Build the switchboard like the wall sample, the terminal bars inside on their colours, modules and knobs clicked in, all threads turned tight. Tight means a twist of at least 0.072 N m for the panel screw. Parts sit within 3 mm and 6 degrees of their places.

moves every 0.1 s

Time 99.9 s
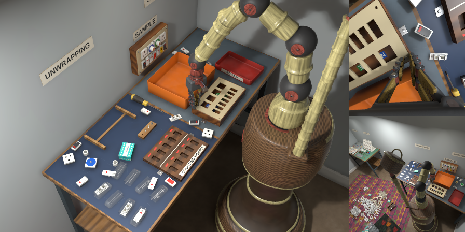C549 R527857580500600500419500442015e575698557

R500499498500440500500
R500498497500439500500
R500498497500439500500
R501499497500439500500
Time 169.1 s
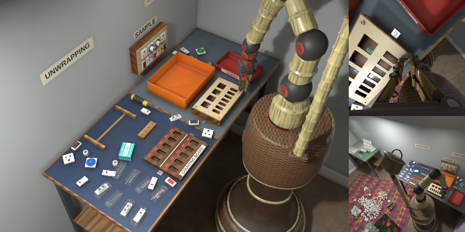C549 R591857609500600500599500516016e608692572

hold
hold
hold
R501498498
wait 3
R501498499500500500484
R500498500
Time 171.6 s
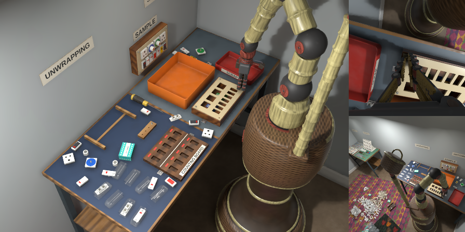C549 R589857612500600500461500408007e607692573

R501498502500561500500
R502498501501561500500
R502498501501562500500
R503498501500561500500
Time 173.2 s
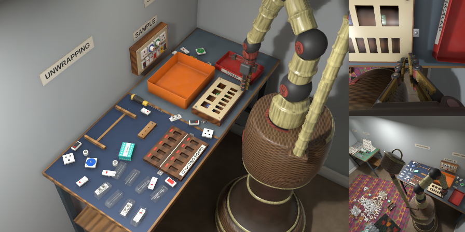C549 R592857610500600500560501580007e609692573

R500498497500538500500
R501498498500516500500
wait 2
R501498499500500500500
hold
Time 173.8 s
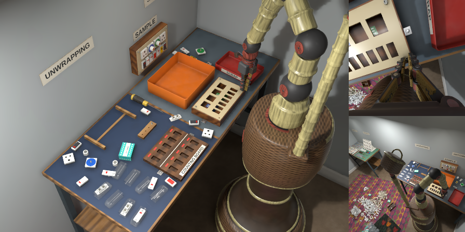C549 R591857610499600500578501563007e608692573

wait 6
R501499499500500500510
R501498499500500500508
hold
hold
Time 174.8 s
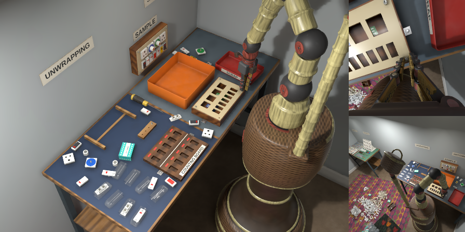C549 R592857610500600499578501563016e608692573

R501498499
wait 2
R501498498
hold
R501498499501489500500
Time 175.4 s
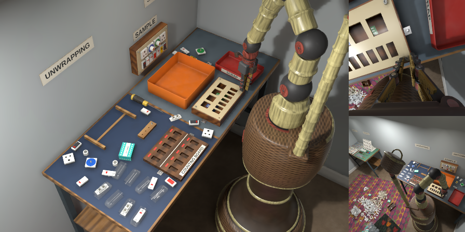C549 R592857610500600499577501563015e609692573

R501498500501473500500
R502498501500457500500
R502498502500447500500
R501499503500441500500
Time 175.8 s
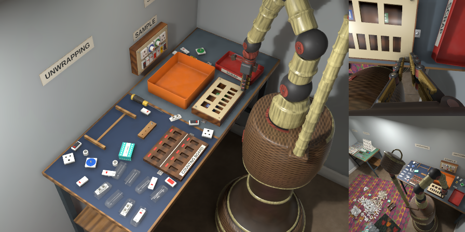C549 R592857611500600500536500593015e609692573

R501499502500440500500
R500499502500439500500
R499498502500439500500
R499498502500439500500
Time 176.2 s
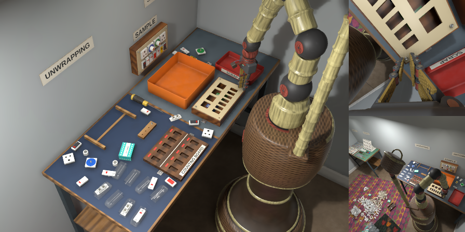C549 R592857612500600499454501589015e609692574

R498498501501440500500
R498499500501440500500
R497499500500440500500
R498499499500439500500
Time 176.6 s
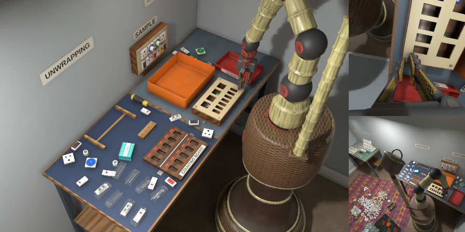C549 R591857612500600500403500526015e608692574

R497498499500439500500
R498498497500440500500
R498498497500440500500
R499499497500440500500
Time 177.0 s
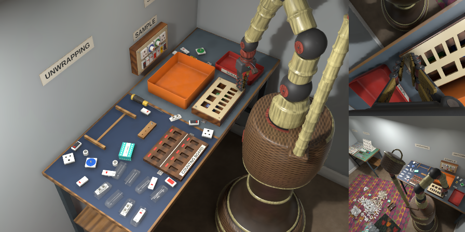C549 R589857612500600500416500446015e607692573

R499499497500439500500
R499498496500439500500
R500498495500439500500
R500498496500440500500
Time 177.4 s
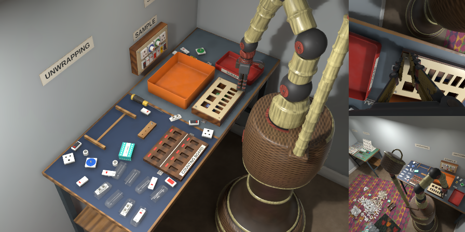C549 R589857611500600500485500401015e607692573

R501499496500440500500
R502499496500440500500
R503499496500439500500
R503498497500439500500
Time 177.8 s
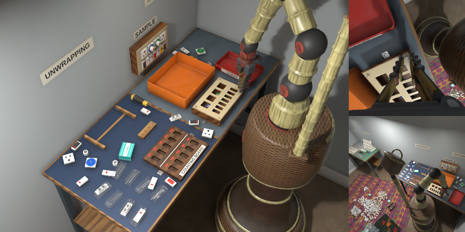C549 R589857610500600500563500422015e607692573

R504498497500439500500
R504499498500440500500
R504500499500440500500
R503500499500454501500
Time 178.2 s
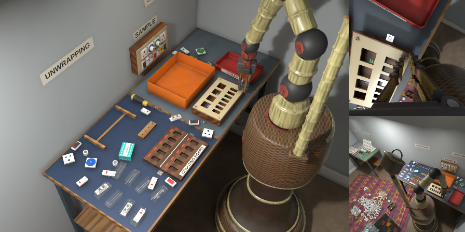C549 R591857609500600500600500495015e607692573

R502500499500476501500
hold
hold
R500498499501501500485
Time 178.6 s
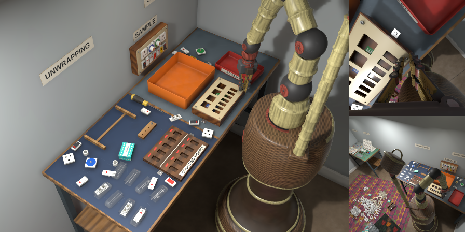C549 R591857609500600500599500516015e608692573

hold
hold
hold
R501498500500501500500
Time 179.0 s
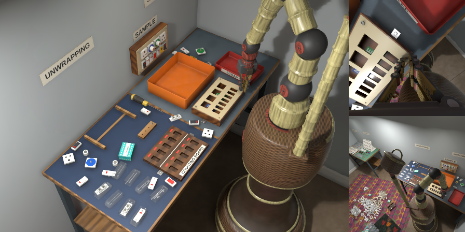C549 R591857609500600500599500515008e608692573

hold
R500498500500503500500
R500498499500513500500
R499498499500526500500
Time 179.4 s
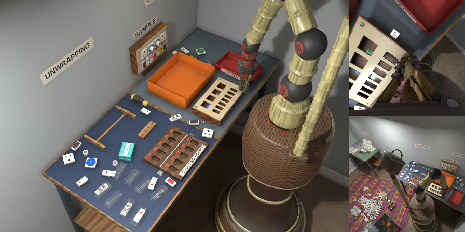C549 R591857609500600500600500508007e608692573

R498498500500542500500
R498498500500554500500
R498498500500560500500
R498498501501561500500
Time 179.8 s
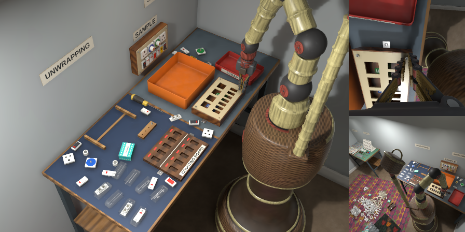C549 R590857610500600500583500444007e607692573

R498498501500561500500
R499498501500561500500
R499498502500561501500
R500498502501561500500
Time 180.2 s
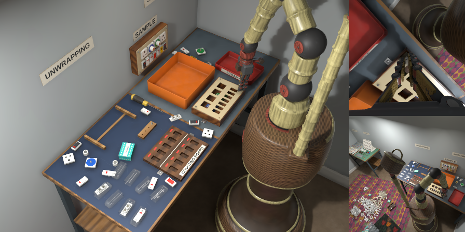C549 R589857611500600500513500401007e607692574

R501498502501562500500
R501498502500562500500
R502498501500561501500
R502498501500561501500
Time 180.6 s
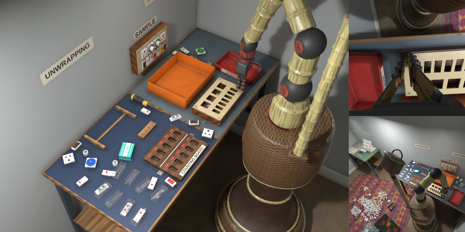C549 R589857612500600500434500425007e607692574

R502498500500561500500
R503498500500562500500
R503498499500562500500
R503498499500562500500
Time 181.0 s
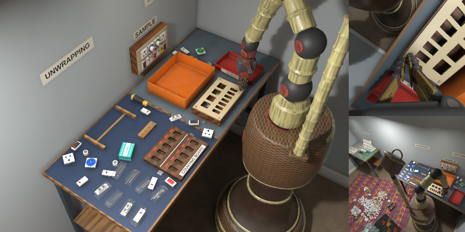C549 R591857613500600500400500500007e607692575

R503498498500561500500
R502498498500561500500
R502498497500561500500
R502498497500561500500
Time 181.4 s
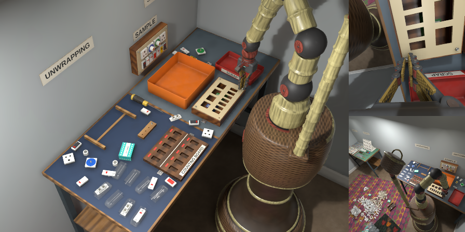C549 R592857612500600499434501575007e608692575

R501498496501562500500
R500498496501562500500
R500498496500561501500
R499498496500561501500
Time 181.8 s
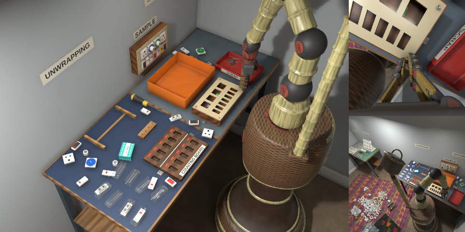C549 R592857611500600500512500599007e608692574

R499498497500561501500
R498498497500557500500
R499498498500538500500
hold
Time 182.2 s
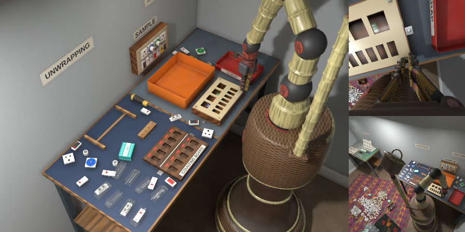C549 R592857610500600500576500565007e608692574

R500498500501503501500
hold
hold
hold
R500498500500500500510
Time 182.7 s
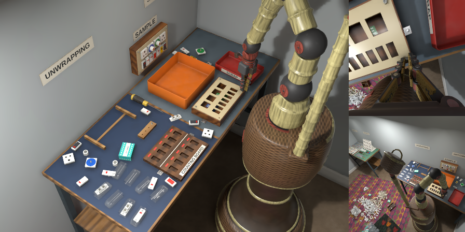C549 R592857610500600500578500563007e608692574

R500497500500500500508
hold
hold
hold
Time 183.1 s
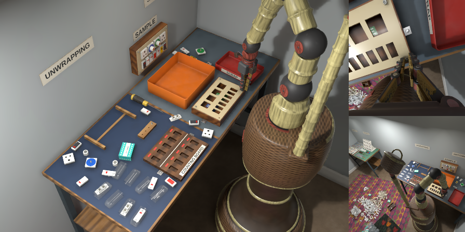C549 R591857610500600500578500563012e608692573

hold
hold
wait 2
R501498499
R501498499500491500500
